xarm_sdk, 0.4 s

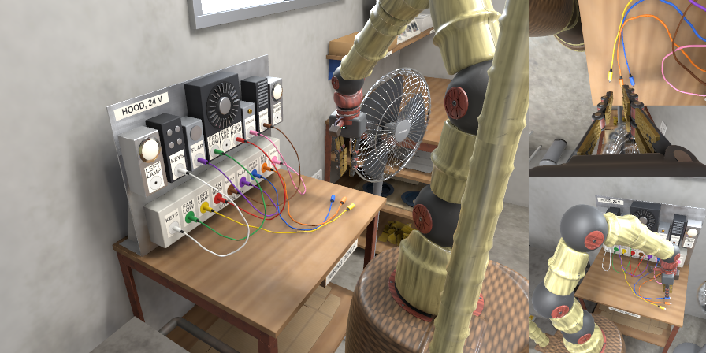R 375 -307 133, 1 -12 -99, 100 5 0, 19. Camera -63 692 679, 53 -71 -47, -81 -58 -4
arm.set_servo_cartesian([375.0, -307.2, 132.7, 179.7, 7.2, 92.9])
arm.set_gripper_position(125)

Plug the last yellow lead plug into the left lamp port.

arm.set_servo_cartesian([351.8, -309.5, 102.5, 180.2, 6.7, 81.5])
